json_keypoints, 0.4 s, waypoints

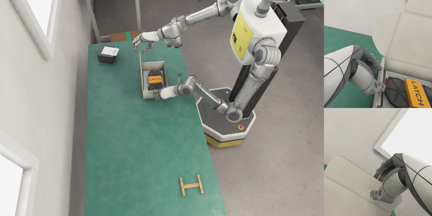R 736 -35 307, 50 -3 -87, 86 -5 50, 33, tips 15 26 134, 25 75 135, 7 75 135, -11 76 131. L 644 125 93, 26 -66 -70, -93 -37 0, 33, tips 15 -26 134, 25 -75 135, 7 -76 135, -11 -76 131. Base. Camera 785 1025 1296, -10 -53 -84, -99 16 1
{"right": {"points": [676.6, -31.0, 411.2, 713.7, -33.5, 294.1, 759.3, -36.2, 320.5], "thumb": [14.6, 26.3, 134.3], "index": [24.8, 75.3, 135.3], "middle": [6.7, 75.4, 135.2], "ring": [-10.8, 75.6, 131.4]}, "left": {"points": [612.8, 204.8, 177.9, 619.2, 115.7, 93.6, 668.4, 135.1, 93.4], "thumb": [14.6, -26.4, 133.9], "index": [24.9, -75.3, 135.2], "middle": [6.8, -75.7, 135.1], "ring": [-11.3, -76.1, 131.4]}, "base": [0.0, 0.0, 0.000]}

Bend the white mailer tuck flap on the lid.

{"right": {"points": [677.4, -30.7, 410.3, 718.9, -33.4, 295.8, 755.5, -35.6, 316.9], "thumb": [15.6, 32.3, 134.3], "index": [24.8, 70.2, 135.3], "middle": [6.8, 70.4, 135.2], "ring": [-10.8, 71.1, 131.4]}, "left": {"points": [613.2, 205.3, 174.5, 619.2, 116.4, 89.8, 669.0, 136.0, 89.7], "thumb": [14.3, -25.6, 134.1], "middle": [6.8, -76.0, 135.3], "ring": [-11.3, -76.0, 131.4]}, "base": [0.0, 0.1, 0.000]}
